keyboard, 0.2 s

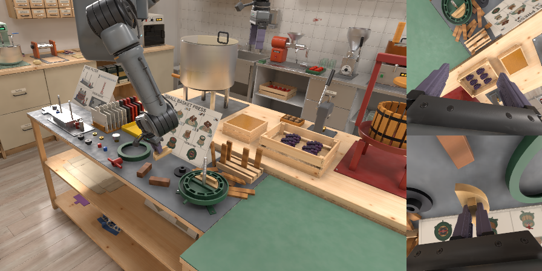R -190 741 1237, 24 92 32, -81 0 59, 13. L 220 181 1163, 0 100 0, -9 0 100, 94. Base. Camera 817, 3 46 89, 100 -5 0

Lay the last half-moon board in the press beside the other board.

R> d14 r25 s36 k2 q9 x13
